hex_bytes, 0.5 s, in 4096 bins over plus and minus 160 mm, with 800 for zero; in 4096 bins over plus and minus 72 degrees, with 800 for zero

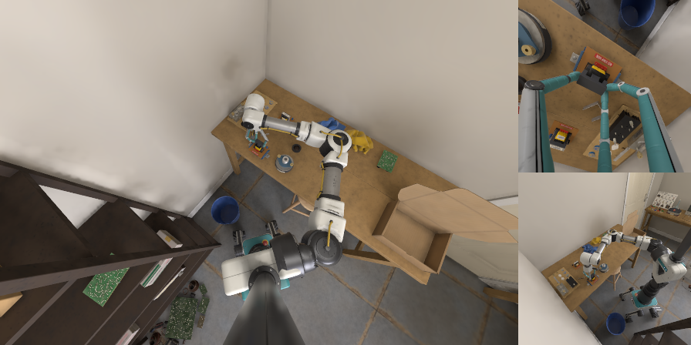R -21 874 535, 0 100 3, -79 -2 61, 36, tips 0 -58 200, 6 4 200, -6 4 199. Base. Head -14 69. Camera 962, 0 93 36, 100 0 0

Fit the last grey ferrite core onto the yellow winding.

83E80783280275B7FDE10800800800800800800800800800800800800800800
